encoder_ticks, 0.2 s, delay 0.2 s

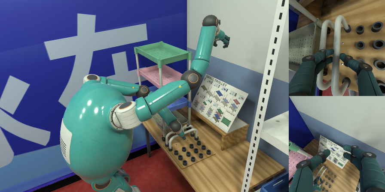R joints 116 43 -24 51 56 -91 88, 722 -183 1315, 71 26 -66, 41 -91 8, 32, tips 0 -25 145, 12 24 146, -12 24 147. L joints 100 -6 -120 52 -114 70 -8, 536 -58 682, 54 34 -77, -14 -86 -48, 12, tips 0 15 145, 12 -15 146, -12 -15 146. Torso joints 440. Base. Camera -268 -934 1660, 45 76 -48, 83 -56 -10
3371,2536,1778,2628,2684,1016,3045,32,0,-25,145,12,24,146,-12,24,147,3189,1978,687,2636,747,2844,1955,12,0,15,145,12,-15,146,-12,-15,146,440,0,0,2048

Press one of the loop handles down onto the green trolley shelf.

3371,2536,1778,2629,2684,1016,3045,32,0,-25,145,12,23,146,-12,23,147,3292,2046,736,2779,786,2897,1970,0,0,5,141,12,-8,144,-12,-6,143,440,0,0,2048
